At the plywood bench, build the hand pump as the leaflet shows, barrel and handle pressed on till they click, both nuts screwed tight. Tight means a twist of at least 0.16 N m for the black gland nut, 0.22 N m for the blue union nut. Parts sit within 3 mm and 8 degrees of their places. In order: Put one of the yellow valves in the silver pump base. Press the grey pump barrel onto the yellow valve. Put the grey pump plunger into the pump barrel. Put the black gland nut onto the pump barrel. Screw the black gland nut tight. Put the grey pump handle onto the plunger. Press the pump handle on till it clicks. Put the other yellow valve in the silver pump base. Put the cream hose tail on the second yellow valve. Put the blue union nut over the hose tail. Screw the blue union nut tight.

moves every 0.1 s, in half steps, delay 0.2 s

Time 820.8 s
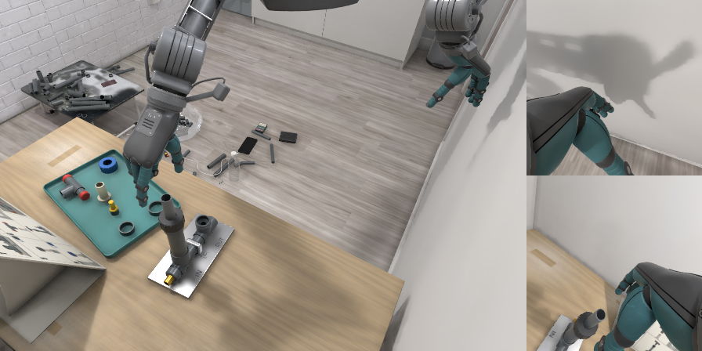C545 R459621362499600498454498411055t515499624i515593625m506544575r490540566e450617461 L613613422494600500403494476096t515512623i521394624m504394625r487393622e639539489

R424528558493464510500t500512500i500490500
R425532556492464512500t500506500
R427536557492466512500t501505500i501495500m500500499r500500499
R427540557495466511500t500502500i500496500r499500500
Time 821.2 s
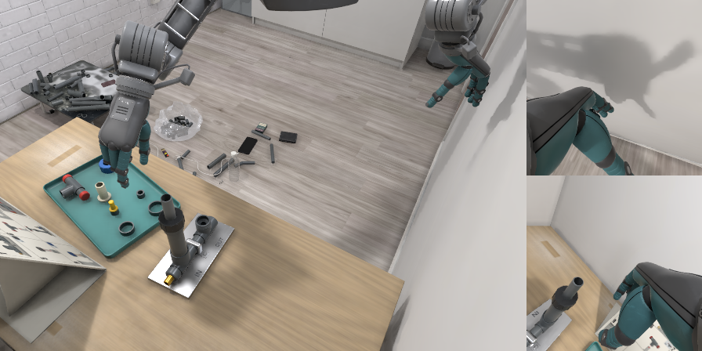C545 R444625373493599492478490403034t515513624i515580626m506544575r490540566e436621476 L613613422494600500403494476096t515512623i521394624m504394625r487393622e639539489

R427544555494466513500t500503500
R427546555494466513500t499500500i500498500
R427550555495466515500t501509499i501489498m500500499r500500499
R427550555495468515500t500502500i500499500m500500501r501500500
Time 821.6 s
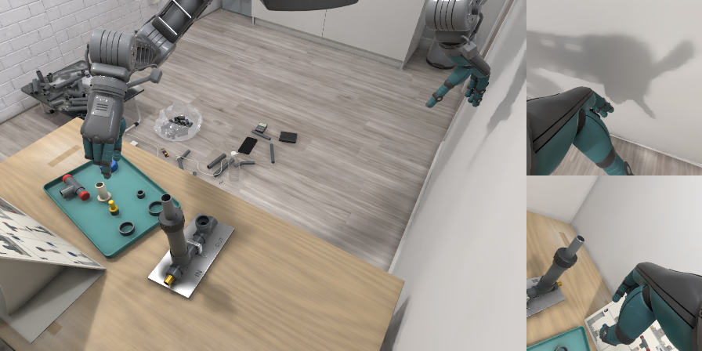C545 R428633385487598484504485401028t515516624i515576626m506544574r489540566e428625496 L613613422494600500403494476096t515512623i521394624m504394625r487393622e639539489

R428552553497468516500t500501500m500500501
R430554554497468516500
R431556552496466518500
R431558552498468519500
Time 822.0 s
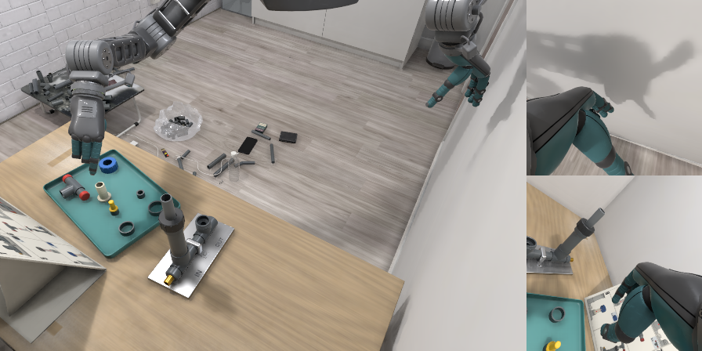C545 R412644396480595477529484406024t515519624i515574626m506544574r490540566e425626513 L613613422494600500403494476096t515512623i521394624m504394625r487393622e639539489

R431560552497468521500
R433564551497468521500
R436568550499468522500
R438568545499470522500
